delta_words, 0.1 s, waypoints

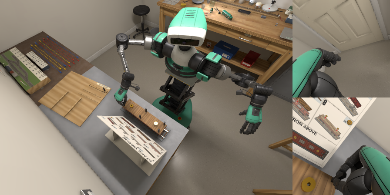R -219 873 522, -1 100 -4, -67 -3 -74, 0, tips 16 36 123, 17 55 126, 7 45 63, -10 43 56, -22 42 51. L 525 797 321, 0 100 0, 26 0 97, 96, tips 15 12 123, 21 -106 124, 4 -106 125, -13 -107 122, -28 -104 102. Base. Camera 1826, -5 84 55, 100 5 0

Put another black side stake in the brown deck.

R left 1 up 2 away 1 tipnear 1 ccw 2t502510497i502489496m500500501r500499500l501500500 L right 0 cw 1 B500500500
